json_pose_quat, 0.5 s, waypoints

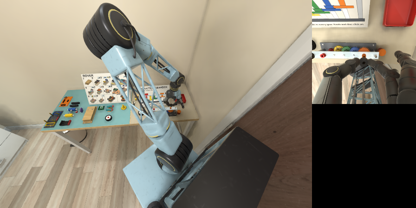R 363 -313 935, 1 0 -100, -59 -81 -1, 19, tips 0 -23 175, 30 94 176, 0 19 177, -30 98 175. Base. Camera -1 154 1627, 50 -41 -77, -63 -78 0
{"arm": {"position": [0.363, -0.313, 0.935], "rotation": [0.002, -0.950, 0.312, -0.003], "gripper": 0.019, "thumb": [0.000, -0.023, 0.175], "index": [0.030, 0.094, 0.176], "middle": [0.000, 0.019, 0.177], "ring": [-0.030, 0.098, 0.175]}, "base": [0.000, 0.000, 0.000]}

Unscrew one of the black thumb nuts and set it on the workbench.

{"arm": {"position": [0.470, -0.148, 0.947], "rotation": [0.003, -0.856, 0.517, 0.003], "gripper": 0.004, "thumb": [0.000, -0.005, 0.168], "middle": [0.000, -0.005, 0.167]}}
